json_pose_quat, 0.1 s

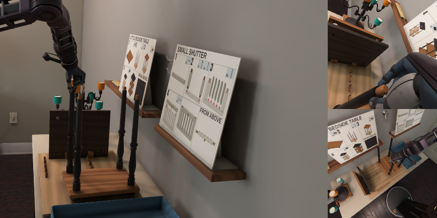R 447 -7 416, -1 0 -100, 58 82 0, 8, tips 13 26 105, 13 58 105, 5 37 62, -8 34 56, -18 33 50. Base. Camera 271 -1473 707, 36 91 -23, 93 -35 9
{"arm": {"position": [0.447, -0.007, 0.416], "rotation": [0.004, -0.302, -0.953, 0.000], "gripper": 0.008, "thumb": [0.013, 0.026, 0.105], "index": [0.013, 0.058, 0.105], "middle": [0.005, 0.037, 0.062], "ring": [-0.008, 0.034, 0.056], "little": [-0.018, 0.033, 0.050]}, "base": [0.000, 0.000, 0.000]}

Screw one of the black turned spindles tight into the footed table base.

{"arm": {"position": [0.447, -0.008, 0.416], "rotation": [0.004, -0.310, -0.951, 0.000], "gripper": 0.000, "thumb": [0.013, 0.031, 0.103], "index": [0.013, 0.051, 0.104], "ring": [-0.009, 0.034, 0.055], "little": [-0.018, 0.033, 0.049]}}
